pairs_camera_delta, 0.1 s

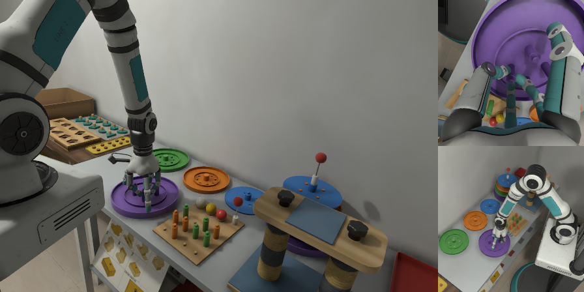R -256 156 897, -9 91 40, 76 -20 62, 13, tips 0 -14 146, 89 -29 145, 8 12 145, -8 12 146, -89 -29 145. Base. Camera 583, 9 -91 -40

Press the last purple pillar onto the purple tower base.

position x=-1 y=+11 z=+3 grip=-13 thumb thumb_x=+0 thumb_y=+13 thumb_z=-8 index index_x=+0 index_y=+0 index_z=+0 middle middle_x=-7 middle_y=-9 middle_z=-6 ring ring_x=+7 ring_y=-10 ring_z=-6 little little_x=+0 little_y=+0 little_z=+0
